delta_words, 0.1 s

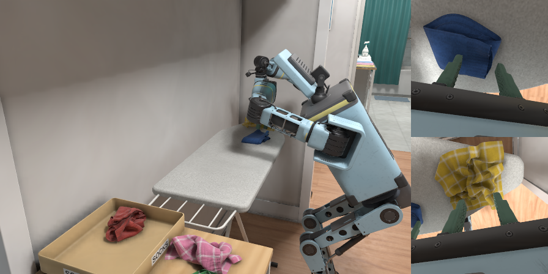R 323 426 1957, 1 100 0, 38 0 92, 49. L 294 521 1674, -14 98 -14, 69 20 69, 59. Base. Camera 1466, 0 33 95, 100 1 0

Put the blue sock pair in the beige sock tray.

R up 1 tipaway 0 L down 4 away 1 tipleft 1 close 4
